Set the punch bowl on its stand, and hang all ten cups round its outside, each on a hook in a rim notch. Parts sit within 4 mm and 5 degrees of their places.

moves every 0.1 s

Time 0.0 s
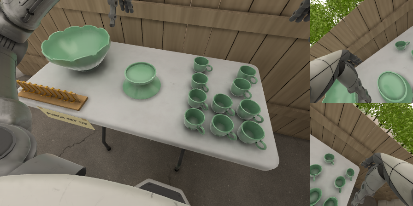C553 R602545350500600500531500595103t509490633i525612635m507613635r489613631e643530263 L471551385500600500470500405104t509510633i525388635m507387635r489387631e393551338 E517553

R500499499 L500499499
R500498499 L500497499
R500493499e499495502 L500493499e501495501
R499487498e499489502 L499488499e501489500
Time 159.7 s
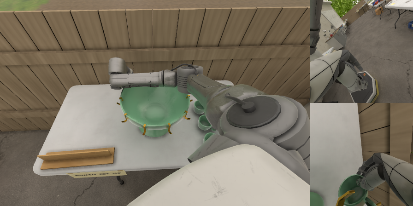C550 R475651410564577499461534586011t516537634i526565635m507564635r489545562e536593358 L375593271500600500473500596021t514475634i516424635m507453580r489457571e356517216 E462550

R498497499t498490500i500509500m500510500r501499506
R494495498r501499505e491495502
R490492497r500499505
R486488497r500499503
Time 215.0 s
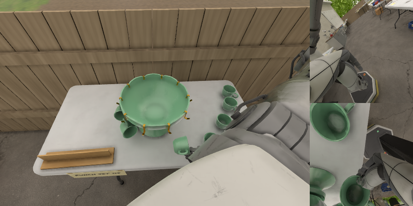C550 R533656306412526540506589455000t517542634i525556635m507555635r488547560e616556333 L374592271500600500473500596021t514475634i516424635m507453580r489457571e355518216 E462550

R455501479477509509500t499517494
R455497480477509507500t499517494e484531511
R454493482476509505500t499516494
R451487487476510502500t499516494i499493497
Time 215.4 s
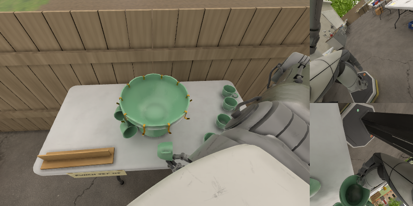C550 R514656298415531542489567427000t517542634i525556635m507555635r488547560e610570337 L374593271500600500473500596021t514475634i516424635m507453580r489457571e355518216 E462550

R450481492477510500500t499516494
R454476498480510498500t498516494
R460475503483509496500t498516494
R472480504488507495500t498516494e469498524
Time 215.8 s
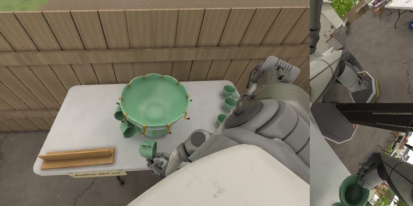C550 R496648297422545543479545413000t517542634i526556635m507555635r488547560e599576345 L374593271500600500473500596021t514475634i516424635m507453580r489457571e356518216 E462550

R483486503493505497500t498516494e471492523
R493493502t498517494e481493514
R498497500t498516494e493497505
Rt498517494
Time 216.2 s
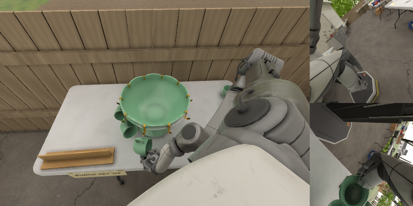C550 R490644299426552543475537411000t517542634i526556635m507555635r488547560e591574351 L374593271500600500473500596021t514475634i516424635m507453580r489457571e356518216 E462550

Rt498517494
Rt498517494
Rt498516494
Rt498516494
R501499500t498516494
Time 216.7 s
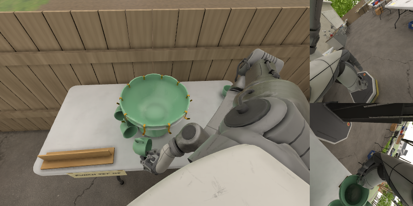C550 R489644299426552543475537411000t517542634i526556635m507555635r488547560e591574351 L374593271500600500473500596021t514475634i516424635m507453580r489457571e356518216 E462550

Rt498516494
R501500499t498516493
Rt498517493m499492496
Rt498516493
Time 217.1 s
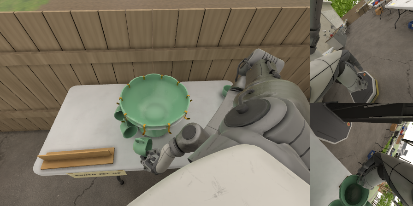C550 R490644299426552543475538411000t517542634i526556635m507555635r488547560e592574351 L374593271500600500473500596021t514475634i516424635m507453580r489457571e356518216 E462550

R501499501t498516494
R502500504500500502500t498516494
R503502507499500503500t498516494i498494498
R505504511499500504500t498516494
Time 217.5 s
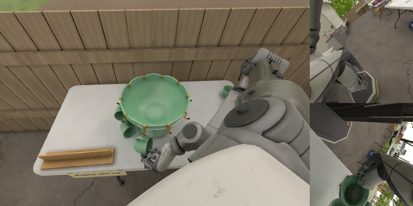C550 R490645301425551542474536410000t517542634i526556635m507555635r488547560e595573349 L374593271500600500473500596021t514475634i516424635m507453580r489457571e356518216 E462550

R505505512499499504500t498516494
R505505511500499502500t497516494i498492497
R503504510t497516494
R502504509t497516494
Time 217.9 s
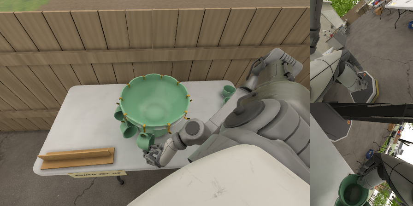C550 R492647306423549541474534410000t517542634i526557636m507555635r488547560e600571345 L374593271500600500473500596021t514475634i516424635m507453580r489457571e356518216 E462550

R502505507t497516494
R502505505t497516494
R501505504t497516494
R501506502t497516494
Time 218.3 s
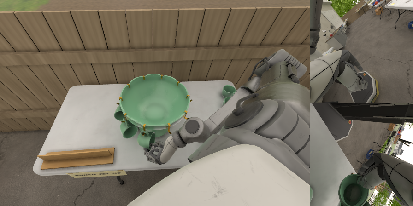C550 R492650309423549541474535410000t517542634i526557636m507555635r488547560e602572343 L374593271500600500473500596021t514475634i516424635m507453580r489457571e356518216 E462550

R500505500t497516494
R500503499t497516494
R501502499t497516494
Rt497516494
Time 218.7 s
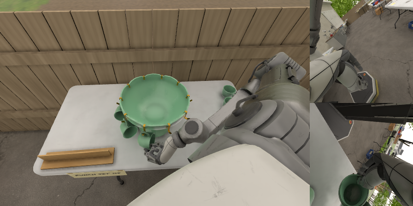C550 R492652309423549541474535410000t517542634i526557636m507555635r488547560e603573343 L374593271500600500473500596021t514475634i516424635m507453580r489457571e356518216 E462550

Rt497516494
Rt497516494
Rt497516494
R500498500t497516494
R500497499t497516494
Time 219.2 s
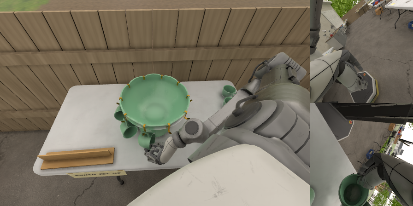C550 R493652310423549541474535410000t517542634i526557636m507555635r488547560e603573343 L374593271500600500473500596021t514475634i516424635m507453580r489457571e356518216 E462550

R500496499500499500500t496516494
R499496499500496500500t496516494
R499498500501495500500t496516494
R499500499t496516494
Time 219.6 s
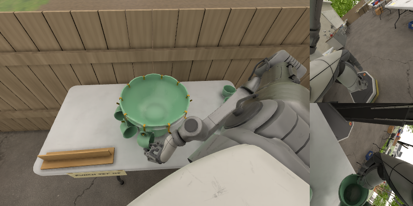C550 R492651310421549538478535409000t517542634i526557636m507555635r488547560e602572343 L374593271500600500473500596021t514475634i516424635m507453580r489457571e356518216 E462550

R500501499t496516494
Rt496516494
Rt496516494
Rt496516494
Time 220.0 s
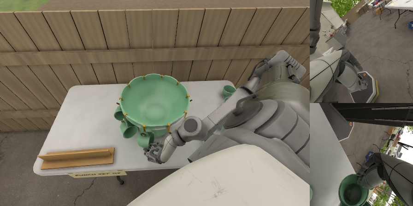C550 R492651310421549538478535409000t517542634i526557636m507555635r488547560e602572343 L374593271500600500473500596021t514475634i516424635m507453580r489457571e356518216 E462550

Rt496516494
Rt498508497i499496498m499496498
R500500499t500499500i500499500m500499500
Ri500501500m500501500
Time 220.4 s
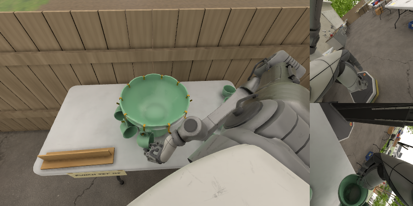C550 R492651310421549538478535409000t517541634i526558636m507555635r488547560e602572343 L374593271500600500473500596021t514475634i516424635m507453580r489457571e356518216 E462550

hold
Rt500500499i500501500m500502500
Rt500499500i500501500
Rt499495500i500506500m500506500
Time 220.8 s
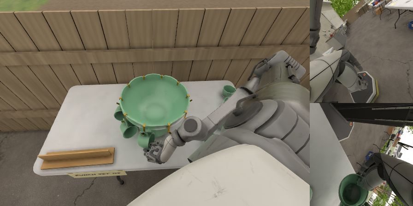C550 R492651310421548538478535409002t517540633i526559636m507557635r488547560e602572343 L374593271500600500473500596021t514475634i516424635m507453580r489457571e356518216 E462550

Rt498490501i500511500m500511500r500498505
R501499498t498489500i500512500m500513500r500499505
R503498498t498490500i500510500m500512500r501499506
R507497497r501499506
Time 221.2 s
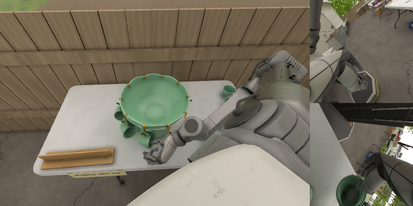C550 R493651309421548538478535409028t515527634i526573636m507572635r489545566e603572343 L374593271500600500473500596021t514475634i516424635m507453580r489457571e356518216 E462550

R512495495t500498500
R517493493t500501500r500499504
R522492492500501499500r500499502
R529494493500504497500
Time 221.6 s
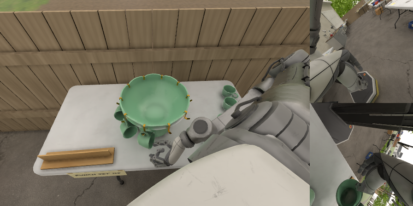C550 R501648307422550539477535409030t515527634i526574636m507574635r489544571e610568338 L374593271500600500473500596021t514475634i516424635m507453580r489457571e356518216 E462550

R536496497502508495500
R544497502503511492500
R550498509503514489500
R551498518502516487500
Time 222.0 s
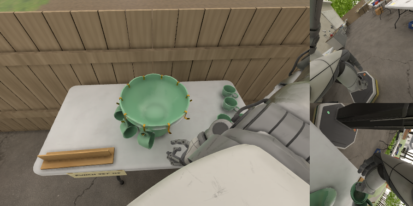C550 R518648309435556551469541414030t515527634i526574636m507574635r489543571e619554330 L374593271500600500473500596021t514475634i516424635m507453580r489457571e355518217 E462550

R549496527502516487500
R547493534502515487500
R544493538502515487500
R541493541502515487500
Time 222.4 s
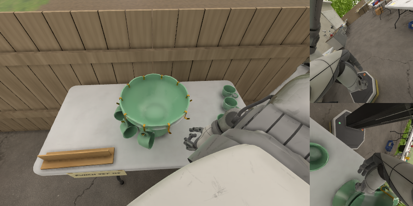C550 R540646323460566564459550424030t515527634i526574636m507574635r489543571e618533328 L374593271500600500473500596021t514475634i516424635m507453580r489457571e355518217 E462550

R539493544502515487500
R537494547502515487500
R535495548502516488500
R534497550503517489500
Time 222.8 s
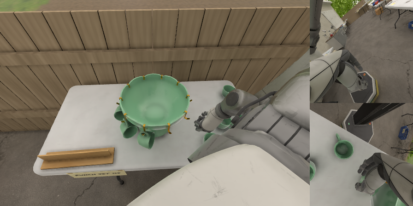C550 R559644347492569572452561436030t515527634i526574636m507574635r489543571e615519326 L374593271500600500473500596021t514475634i516424635m507453580r489457571e355518217 E462550

R532499551503517490500
R531501553503517491500
R528502553503517492500
R527504553502517494500
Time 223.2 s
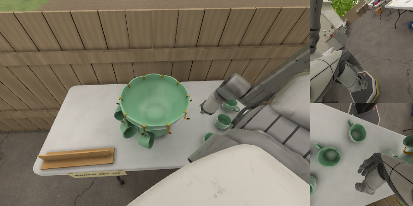C550 R573644370519566572446569451030t515527634i526574636m507574635r489543571e614518327 L374593271500600500473500596021t514475634i516424635m507453580r489457571e355518216 E462550

R526505553501518495500
R526505552500519497500
R526506551498519500500
R528508550495520503500
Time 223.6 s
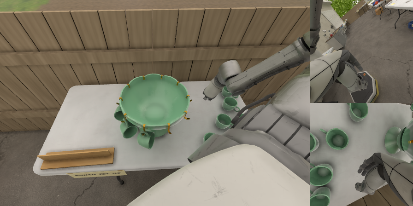C550 R586647393539567562436569466030t515528634i526574636m507574635r489543571e615526329 L374593271500600500473500596021t514475634i516424635m507453580r489457571e355518216 E462550

R529509546493520506500
R529510540492520510500
R531511534492519513500
R532511527492517516500
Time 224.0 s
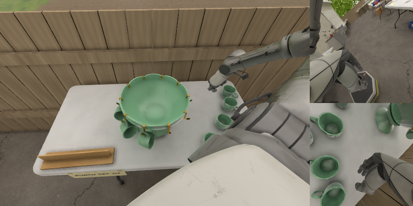C550 R600652409542581541418553480030t515528634i526574636m507574635r489543571e615536333 L374593271500600500473500596021t514475634i516424635m507453580r489457571e355518216 E462550

R532511521493516518500
R530510515495515519500
R528509510496512518500e497535504
R523506506498509515500
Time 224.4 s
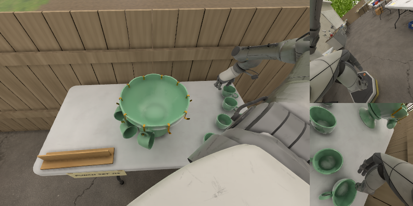C550 R612657415525593528404528495030t515528634i526574636m507574635r489543571e614551335 L374593271500600500473500596021t514475634i516424635m507453580r489457571e355518216 E462550

R516503503499506510500
R510502500499504505500
hold
hold
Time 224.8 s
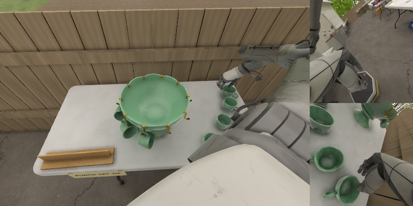C550 R615659416519595526402520499030t515528634i526574636m507574635r489543571e613558336 L374593271500600500473500596021t514475634i516424635m507453580r489457571e355518216 E462550

hold
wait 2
R500498498
R500497498
hold
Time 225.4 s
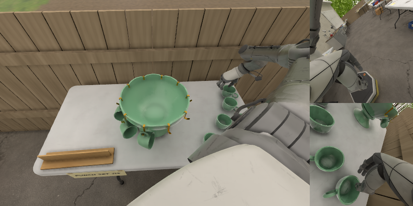C550 R615659416520595526402521499030t515528634i526574636m507574635r489543571e613557336 L374593271500600500473500596021t514475634i516424635m507453580r489457571e355518216 E462550

hold
hold
R499502499t500503500i500495500m500496500
R499505499t501504500i500494500m500495500
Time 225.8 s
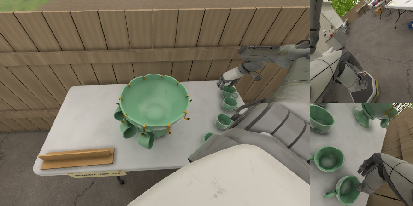C550 R615659416520595526402521499027t515529634i526572636m507572635r489543571e613558336 L374593271500600500473500596021t514475634i516424635m507453580r489457571e355518216 E462550

R500509499i500493499m500495500
R500512500t501503500i500493499m500495500
R500513499t500503500i500494500m500495500
R500512498501499500500t500503500m500495500
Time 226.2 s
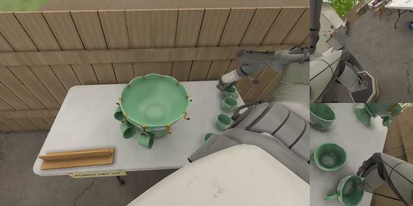C550 R615665416520595526402521499015t516533634i526564635m507566635r489543571e611563337 L374593271500600500473500596021t514475634i516424635m507453580r489457571e355518216 E462550

R500509499t501503500i500495500m500495500
R499506499500500500500t501504500i500494500m500495500
Ri500494500m500495500
R500499498t501504501i500495500m500495500
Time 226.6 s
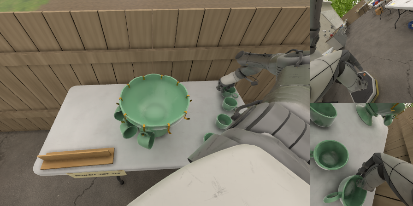C550 R615668416519595526402520499005t516537634i526558636m507559636r489543571e610566337 L374593271500600500473500596021t514475634i516424635m507453580r489457571e355518216 E462550

Rt501504501m500494500
Rt501504500
Rt500502499i499498499m500499499
Rt501509497i498495498m499497498r500500499
Rt502516494i498492497m499494496r500500497
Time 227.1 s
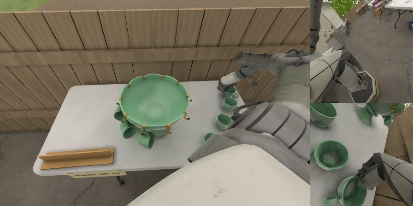C550 R615668416519595526402521499000t517539634i526555635m507556635r489543571e610566337 L374593271500600500473500596021t514475634i516424635m507453580r489457571e355518216 E462550

Rt502520493i497490497m499491496
Rt502519493i497490496r500500497
Rt501518494m499492496r500500497
Rt501518493r500500497
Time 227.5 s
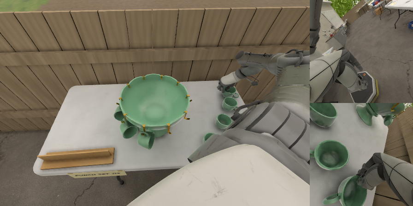C550 R616668416519595526402520499000t517540634i525554636m507555635r489543567e610566337 L374593271500600500473500596021t514475634i516424635m507453580r489457571e355518216 E462550

R499494499t501519493r500500497
R499488498t501518493r500501497
R500479498t501518493r500501497
R500471498t501518493r500501497
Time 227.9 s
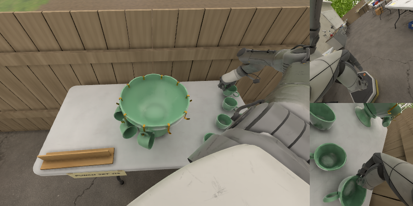C550 R615662416519595526402521499000t517540634i525555636m507555635r489544563e612562336 L374593271500600500473500596021t514475634i516424635m507453580r489457571e355518216 E462550

R499465497500501500500t501518493e506471498
R498462495499502501500t501518493r500501498e505466498
R494465488496505501500t501518493
R490470479493509502500t500518493r499502499
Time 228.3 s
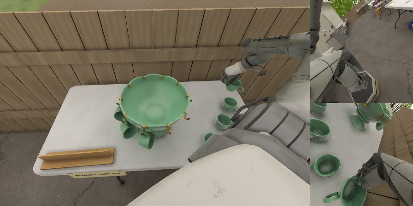C550 R613648412520596522402520504000t517540634i525555636m507555635r489546560e615547334 L374593271500600500473500596021t514475634i516424635m507453580r489457571e355518216 E462550

R483478470490513502500t500518493
R478484464487517502500t500518493
R475490462484519502500t500518493
R473494463483520501500t500518493m499494496
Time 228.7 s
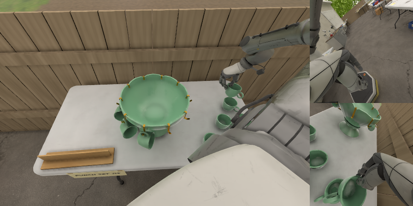C550 R604642397520598497405520525000t517540634i525555636m507555635r488547560e615531331 L374593271500600500473500596021t514475634i516424635m507453580r489457571e355518216 E462550

R471498464483520500500t500518493
R469500465483520499500t500518493m500494497
R469502466483520498500t500518493
R468503466483520498500t499518493
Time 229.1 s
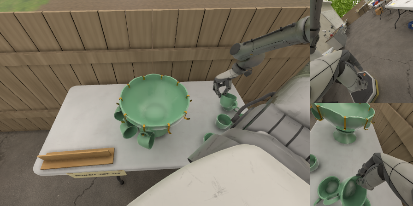C550 R592643383517594471415529543000t517540634i525555635m507555635r488547560e614525330 L374593271500600500473500596021t514475634i516424635m507453580r489457571e355518216 E462550

R467503466483520498500t499518494
R466505465483520497500t499518494
R466507464483520497500t499518494
R465508462484521498500t499518493
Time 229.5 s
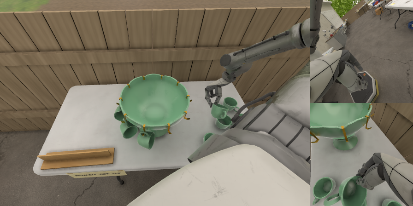C550 R575646365505581442433547558000t517540634i525554635m507555635r488547560e614526330 L374593271500600500473500596021t514475634i516424635m507453580r489457571e355518216 E462550

R463509460484521498500t499518493i498491496
R463511458484521499500t499518493
R462513457484521501500t499518493
R462514456484520503500t499518493i497492497
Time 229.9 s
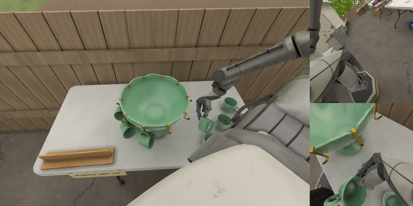C550 R558651347485565425452561563000t517540634i526554635m507556635r488547560e615531331 L374593271500600500473500596021t514475634i516424635m507453580r489457571e355518216 E462550

R463514456485519506500t499518493
R463512458486519509500t499518493
R464508463487517512500t498518493i498491496
R466504467487516515500t498518493
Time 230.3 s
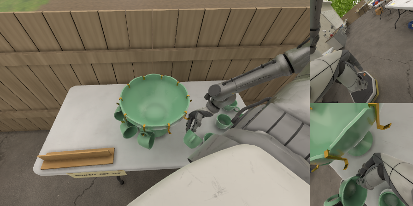C550 R540655330457544421459568561000t517541634i526554635m507556635r488547560e617542331 L374593271500600500473500596021t514475634i516424635m507453580r489457571e355518216 E462550

R468499473488514518500t498518493
R470494479490513520500t498518493
R474491484491511519500t498518493i497492497e519544471
R478490489493510517500t498518493e519544466
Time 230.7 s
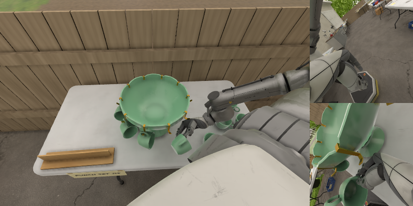C550 R527651322434518427451565559000t517541634i526555635m507556635r488547560e623557323 L374593271500600500473500596021t514475634i516424635m507453580r489457571e355518216 E462550

R485492492495507513500t498517493e514533472
R491494495497505509500t498517494e507523481
R496497498t498517494e503513490
Rt498517494m499492496
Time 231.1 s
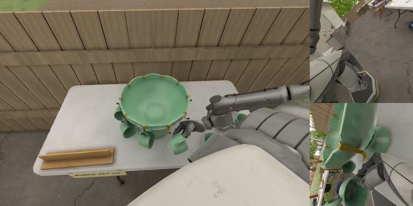C550 R523649321429508430448561560000t517541634i525554635m507556635r488547560e627567315 L374592271500600500473500596021t514475634i516424635m507453580r489457571e355518217 E462550

Rt498517494
R500499498499500500500t498517494
R500499498t498517494
Rt498518493
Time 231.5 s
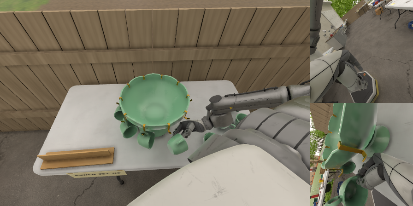C550 R523649321429507430448562559000t517540634i525554635m508556635r488547560e627567315 L374592271500600500473500596021t514475634i516424635m507453580r489457571e355518216 E462550

R500499500t497518493
R498500503500503500500t497518493
R495501506499506499500t497517494e501505496
R492501509498508498500t497517494e501507495
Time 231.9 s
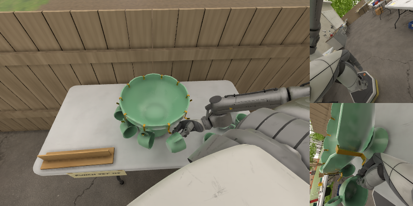C550 R522649323425507434452563561000t517541634i525554635m508556635r488547560e628569314 L374593271500600500473500596021t514475634i516424635m507453580r489457571e355518216 E462550

R491502511498510498500t497517494e500508496
R491503512498509498500t497517493e500508497
R492503512499505499500t497517493e498510499
R494503511t497517493e497511500
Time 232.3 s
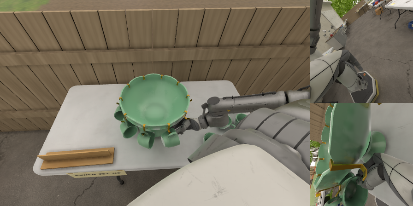C550 R518651329419507442460565564000t517541634i525554635m508556635r488547560e627573312 L374593271500600500473500596021t514475634i516424635m507453580r489457571e355518216 E462550

R495504509500501500500t497517494e496510502
R496505508t497517494e496511501
R497506507t497517494i498493497e497510500
R498506504t497517494e497510499
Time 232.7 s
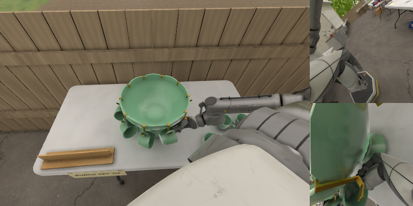C550 R516654333419507442460565564000t517540634i525554635m508556635r488547560e626577312 L374593271500600500473500596021t514475634i516424635m507453580r489457571e355518216 E462550

R499506502t497517494e498509498
R499505501t496517493e498508499
R499503500t496517493e498506500
Rt496517493
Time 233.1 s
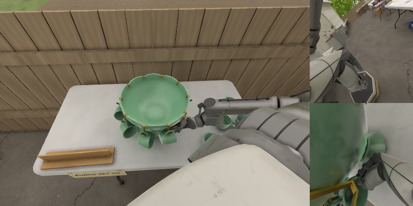C550 R516656334419507442460565564000t517541634i525554635m508556635r488547560e625581311 L374592271500600500473500596021t514475634i516424635m507453580r489457571e355518216 E462550

Rt496517494
Rt496517494
Rt496517494
R500499499t497513496i499495498m499494497
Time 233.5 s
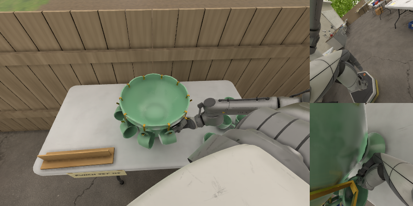C550 R516656334418507443460565565000t517540634i525554635m508556635r488547560e625581311 L374592271500600500473500596021t514475634i516424635m507453580r489457571e355518216 E462550

R500500499t499504498i500498499m499498499
Rt500500499i500501500m500501500
Rt500499500
Ri499501500
